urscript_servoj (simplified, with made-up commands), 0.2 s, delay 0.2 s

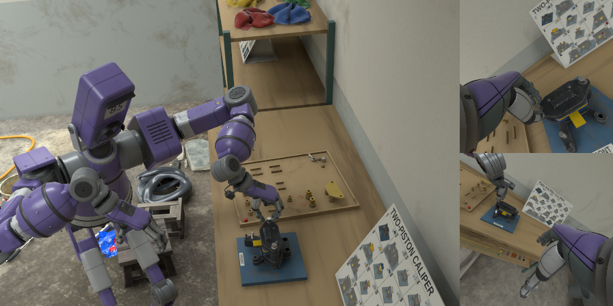R joints 130 42 -65 111 -89 81 -156, 481 -55 1089, 0 1 -100, 67 74 0, 96, tips 15 -12 123, 21 106 124, 4 106 125, -13 107 122. L joints -15 116 45 124 64 -92 114, 482 354 947, 4 5 -100, -51 -85 -6, 21, tips 15 -28 124, 23 -65 125, 6 -65 125, -10 -41 66. Torso joints 345. Base. Camera 1479 -371 2014, -71 43 -55, 56 83 -7
right: servoj([2.2608, 0.7355, -1.1353, 1.9433, -1.5447, 1.4209, -2.7166])
right: rq_move(0)
right: set_thumb([0.015, -0.012, 0.123])
right: set_index([0.021, 0.106, 0.124])
right: set_middle([0.004, 0.106, 0.125])
right: set_ring([-0.013, 0.107, 0.122])
left: servoj([-0.2684, 2.0264, 0.7878, 2.1559, 1.1156, -1.5997, 1.9971])
left: rq_move(198)
left: set_thumb([0.015, -0.028, 0.124])
left: set_index([0.023, -0.065, 0.125])
left: set_middle([0.006, -0.065, 0.125])
left: set_ring([-0.010, -0.041, 0.066])
set_torso([0.345])
set_base([0.000, 0.000, 0.0000])

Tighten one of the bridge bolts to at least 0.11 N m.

right: servoj([2.2628, 0.7348, -1.1340, 1.9437, -1.5436, 1.4217, -2.7151])
left: servoj([-0.4172, 2.3374, 0.8177, 1.7658, 1.5751, -1.8458, 2.6260])
left: set_index([0.024, -0.065, 0.125])
set_base([0.000, 0.000, -0.0001])
